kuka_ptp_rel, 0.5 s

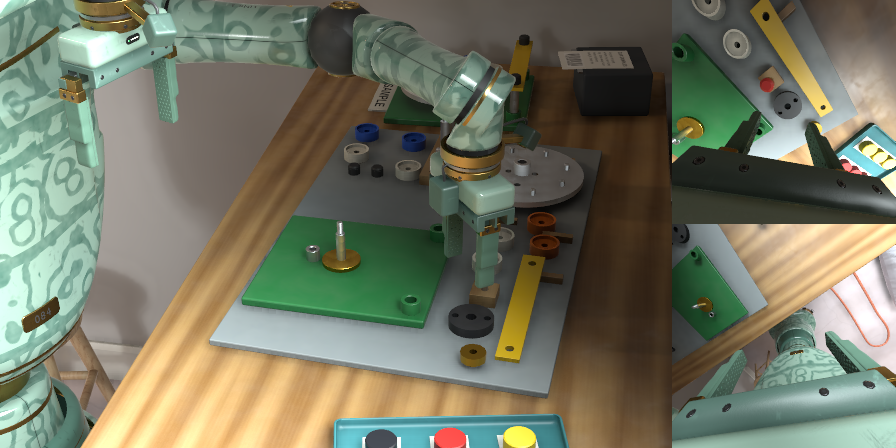R joints 137 12 -87 102 -90 113 -125, 348 12 295, 0 0 -100, 0 -100 0, 110. L joints 97 32 -80 65 125 -120 -48, 622 250 97, -1 0 -100, 85 -53 0, 62. Torso joints 267. Base. Camera 1135 -722 794, -50 70 -51, 82 57 -4

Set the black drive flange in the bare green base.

L: PTP_REL {A1 -4.43, A2 -1.15, A3 0.72, A4 -1.64, A5 -5.59, A6 4.84, A7 -3.43}
